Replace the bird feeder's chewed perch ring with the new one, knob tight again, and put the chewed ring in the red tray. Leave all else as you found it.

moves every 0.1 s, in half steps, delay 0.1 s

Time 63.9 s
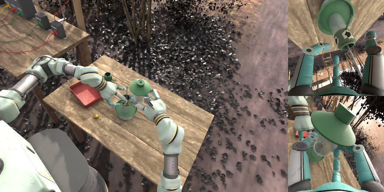C552 R519645360465522591593500536038t500438651i508506642m493506641e536676252 L491689384561579500500501600078t500589645i523487647m477487646e391658408

R522500454500504500500 L517522507
R513498471500504500500 L511512505
R505498486
R499496494
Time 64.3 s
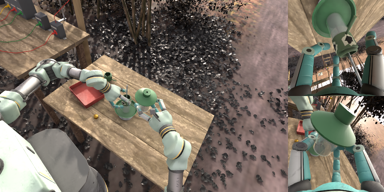C552 R523645354468522592594500533038t500438651i508506642m493506641e536676245 L494692385562579500499500600078t500589645i523487647m477487646e393660408

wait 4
R496496500
L496496500
hold
hold
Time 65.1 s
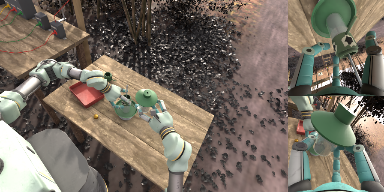C552 R523645353468522592594500533038t500438651i508506642m493506641e536676245 L494692385562579500499500600078t500589645i523487647m477487646e392660408

hold
L498498498t500501499i497501501m503501501
Lt500498500i494503498m505503498
Lt500490504m506503498
Li494503498m506503498
Lt500490504i494503498m506503498
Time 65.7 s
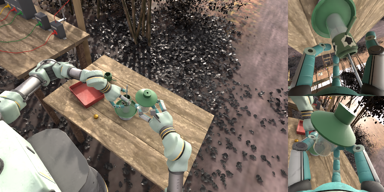C552 R523645353468522592594500533038t500438651i508506642m493506641e536676245 L494692385562579500499500600067t500584646i518489645m481490645e392660408

Lt500490503i494503497m506503497
Lt500490503i495503497m506503497
Lt500489503i495503497m505503497
Lt500489502i495503497m505503497
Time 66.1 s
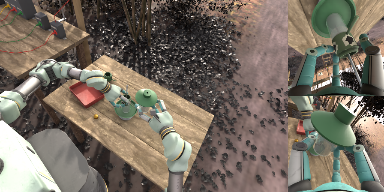C552 R523645353468522592594500533038t500438651i508506642m493506641e536676245 L494692385562579500499500600048t500570651i511493642m488493642e392660408

Lt500489502i495503497m505503497
Lt500489502i495503497m505504497
Lt500489501i495504497
Lt500489501i496504497m504505497
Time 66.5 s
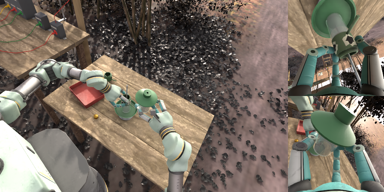C552 R523645353468522592594500533038t500438651i508506642m493506641e536676245 L494692385562579500499500600042t500563652i509493641m490492641e392660408

L498496498i496505497
L498492498
L500486500t500492501m503505497
L500472500
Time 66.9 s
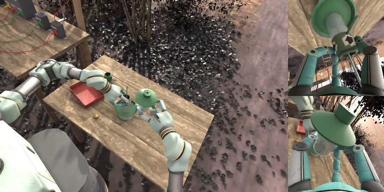C552 R523645354468522592594500533038t500438651i508506642m493506641e536676245 L494691385562579500499500600042t500562652i509492641m490492641e393660408

L498456500
L498428498e510452503
L498404498e512434503
L498386498
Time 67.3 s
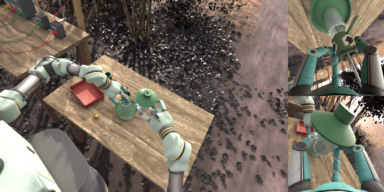C552 R523645354468522592594500533038t500438651i508506642m493506641e536676245 L494680385562579500499500600042t500562652i509492641m490492641e394652408

L498380500
L498376500
L496378500
L488390503
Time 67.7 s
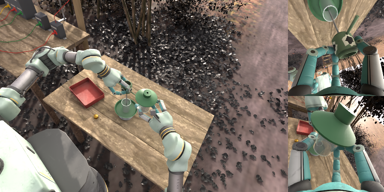C552 R523645353468522592594500533038t500438651i508506642m493506641e536676245 L494658385562579500499500600042t500562652i509492641m490492641e396637407

L475410510502498500500
L454446526502494500500
L437482540500492500500
L422520549500490500500
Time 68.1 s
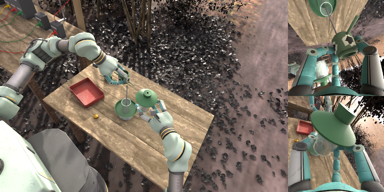C552 R523645353468522592594500533038t500438651i508506642m493506641e536676245 L487646389562579502496500600042t500562652i509492641m490492641e391630408

R496498500 L413546554500490500500
L409562555500488500500
L410570552500488500500
L414576550500490500500
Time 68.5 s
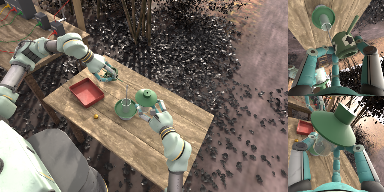C552 R523645354468522592594500533038t500438651i508506642m493506641e536676245 L471657400561579507489500599042t500562652i509492641m490492641e372639411

L416578550500490500500
L416578552500490500500
L416578552500490500500
L416578552500490502500
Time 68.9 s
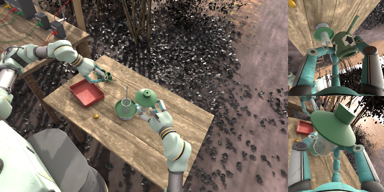C552 R523645354468522592594500533038t500438651i508506642m493506641e536676245 L454674411561579511482500598042t500562652i509492641m490492641e353648409

L418578550500488502500
L418578550500488500500
L420578548500490500500
L429580541500492500500
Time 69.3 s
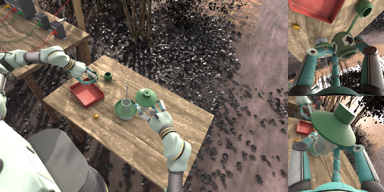C552 R523645354468522592594500533038t500438651i508506642m493506641e536676245 L440687420560579515476500597042t500562652i509492641m490492641e336653403

L443582533500492500500
L464580521
L479572512
L492554503
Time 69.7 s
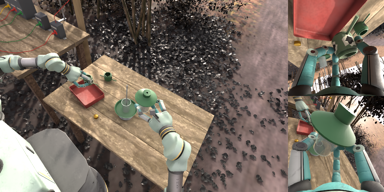C552 R523645354468522592594500533038t500438651i508506642m493506641e536676245 L432703425560579516473501596042t500562652i509492641m490492641e329656399

L496534498
L500514496
hold
L500498498
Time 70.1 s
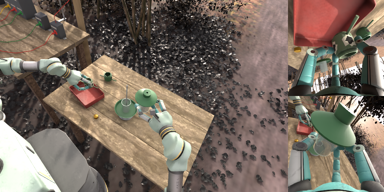C552 R523645354468522592594500533038t500438651i508506642m493506641e536676245 L432708425559579516472501596042t500562652i509492641m490492641e328657399

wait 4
L502496496
hold
hold
L500496498
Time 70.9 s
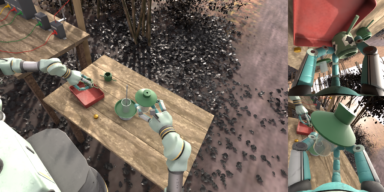C552 R523645354468522592594500533038t500438651i508506642m493506641e536676245 L432708425559579517472501596042t500562652i509492641m490492641e329657399

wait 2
L498502498
L498508498e506498503
L498522498500498502500
L498532498
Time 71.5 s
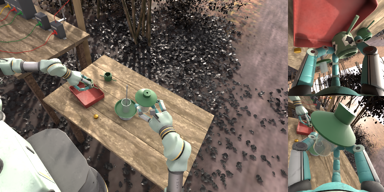C552 R523645354468522592594500533038t500438651i508506642m493506641e536677245 L432710425559579517472501596042t500562652i509492641m490492641e329657399

L498546496498498504500
L497552494
L499548494498500502500
L498538496
